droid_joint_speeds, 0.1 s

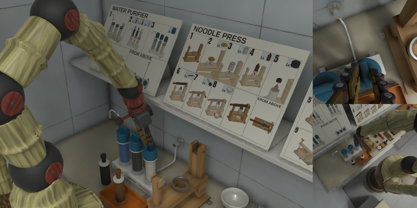R joints -23 -15 63 94 -13 22 45, 503 173 243, 29 3 -96, -17 -98 -8, 20. Torso joints 344. Camera -119 -680 992, 54 69 -48, 79 -62 -1

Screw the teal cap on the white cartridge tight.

[0.00, 0.06, -0.04, -0.04, 0.02, 0.11, 0.01, 0.66, 0.000]
